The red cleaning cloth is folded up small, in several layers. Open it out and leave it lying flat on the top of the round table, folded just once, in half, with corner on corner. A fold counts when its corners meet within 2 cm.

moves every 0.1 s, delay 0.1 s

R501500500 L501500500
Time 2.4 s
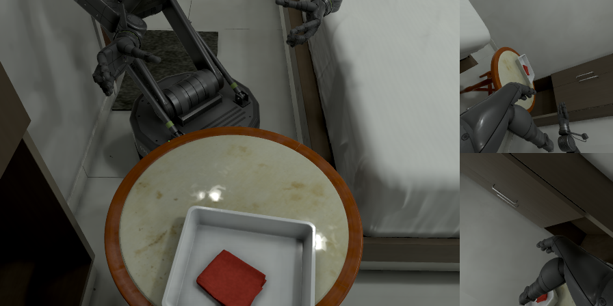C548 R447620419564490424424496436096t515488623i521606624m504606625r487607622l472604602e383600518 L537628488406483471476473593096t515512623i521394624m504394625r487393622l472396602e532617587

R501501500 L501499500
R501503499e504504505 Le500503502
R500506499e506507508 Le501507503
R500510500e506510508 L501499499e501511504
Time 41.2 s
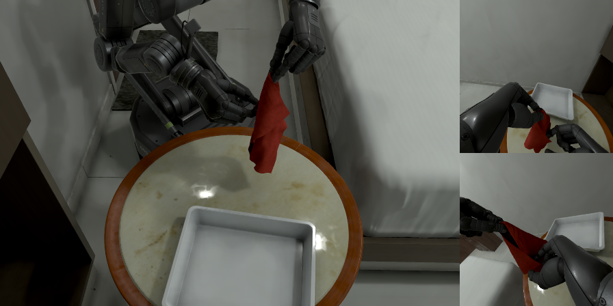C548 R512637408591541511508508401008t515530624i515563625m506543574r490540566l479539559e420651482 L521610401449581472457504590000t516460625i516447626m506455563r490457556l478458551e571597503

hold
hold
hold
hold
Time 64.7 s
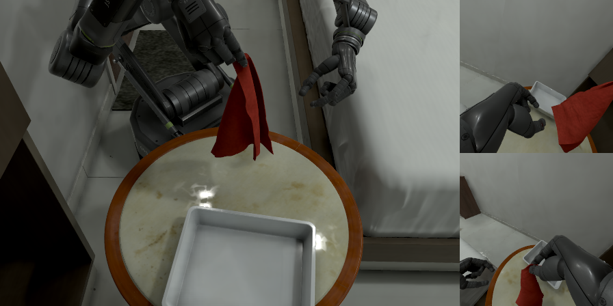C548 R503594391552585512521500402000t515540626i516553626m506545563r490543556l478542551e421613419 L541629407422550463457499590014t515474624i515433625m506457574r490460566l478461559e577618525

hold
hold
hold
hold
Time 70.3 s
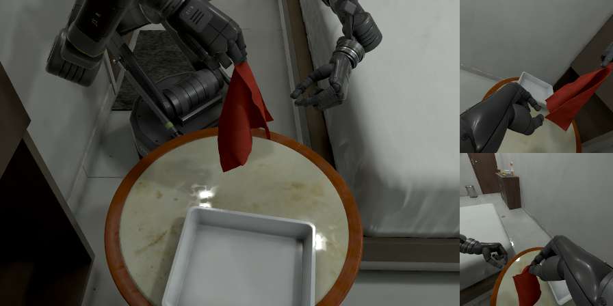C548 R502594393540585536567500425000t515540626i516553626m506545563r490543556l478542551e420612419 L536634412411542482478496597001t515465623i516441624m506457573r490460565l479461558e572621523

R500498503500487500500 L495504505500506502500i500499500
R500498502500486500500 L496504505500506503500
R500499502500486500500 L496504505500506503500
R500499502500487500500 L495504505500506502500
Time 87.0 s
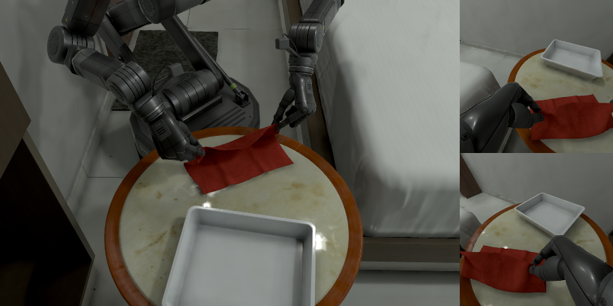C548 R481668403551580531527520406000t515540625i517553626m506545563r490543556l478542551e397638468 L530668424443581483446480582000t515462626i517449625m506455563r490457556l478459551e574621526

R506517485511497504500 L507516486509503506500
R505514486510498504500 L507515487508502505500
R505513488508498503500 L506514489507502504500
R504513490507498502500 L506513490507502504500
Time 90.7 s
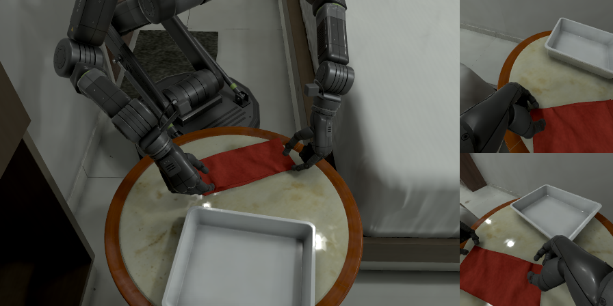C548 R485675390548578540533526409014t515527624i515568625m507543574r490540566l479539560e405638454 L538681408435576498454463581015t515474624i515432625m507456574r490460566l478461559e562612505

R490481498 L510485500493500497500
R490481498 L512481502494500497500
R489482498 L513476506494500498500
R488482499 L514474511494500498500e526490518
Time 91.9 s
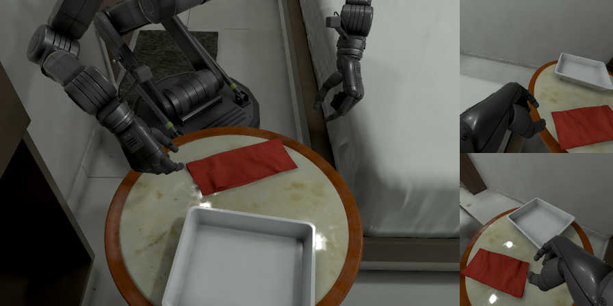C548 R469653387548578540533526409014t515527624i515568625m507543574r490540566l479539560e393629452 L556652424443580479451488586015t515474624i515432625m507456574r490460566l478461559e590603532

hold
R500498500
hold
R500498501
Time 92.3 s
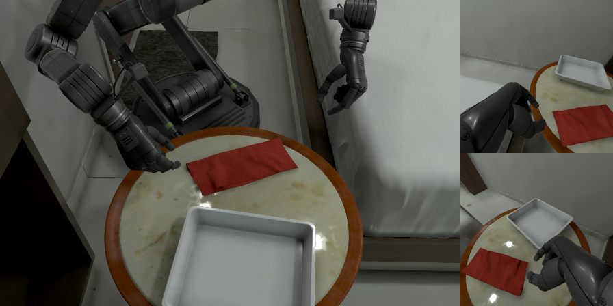C548 R468652387548578541533526410014t515527624i515568625m507543574r490540566l479539560e392628452 L557650425443580479452489587015t515474624i515432625m507456574r490460566l478461559e592601534

hold
hold
hold
hold
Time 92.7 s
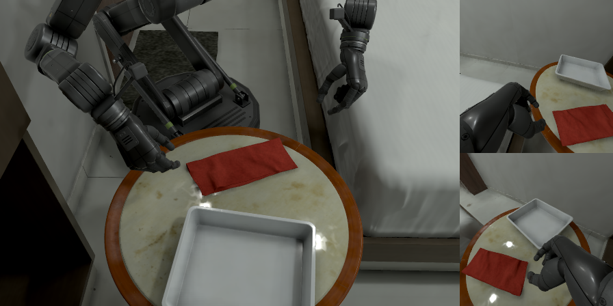C548 R468652387548578541534526410014t515527624i515568625m507543574r490540566l479539560e393628452 L557650425443580479452489587015t515474624i515432625m507456574r490460566l478461559e592601534

hold
hold
hold
hold
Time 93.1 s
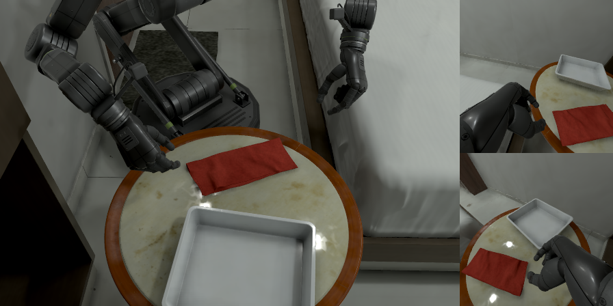C548 R468652387548578541534526410014t515527624i515568625m507543574r490540566l479539560e393628452 L557650425443580479452489587015t515474624i515432625m507456574r490460566l478461559e592601534

done
